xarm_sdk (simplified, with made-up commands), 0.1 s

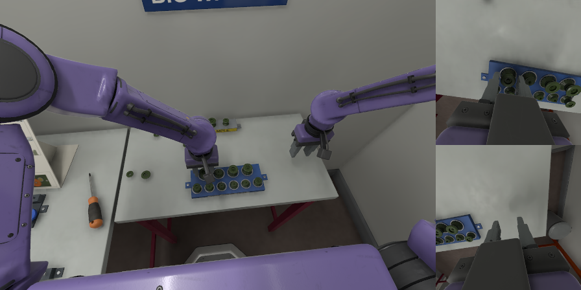R 423 -311 92, 0 0 -100, 1 -100 0, 38. L 407 12 47, 0 0 -100, 1 -100 0, 38. Base. Head -6 57. Camera 120 -7 636, 55 -6 -84, -10 -99 0
right.set_servo_cartesian([423.1, -310.8, 92.3, 179.9, -0.2, 0.3])
right.set_gripper_position(345)
left.set_servo_cartesian([406.7, 11.7, 46.8, -180.0, 0.0, 0.5])
left.set_gripper_position(345)
base.move(0.0, 0.0, 0.0)
head.move(-5.7, 56.6)

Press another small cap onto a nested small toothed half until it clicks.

right.set_servo_cartesian([423.2, -310.9, 91.8, 179.9, -0.2, 0.4])
left.set_servo_cartesian([424.9, 19.8, 66.7, -179.9, 0.0, 0.5])
head.move(-5.8, 56.6)
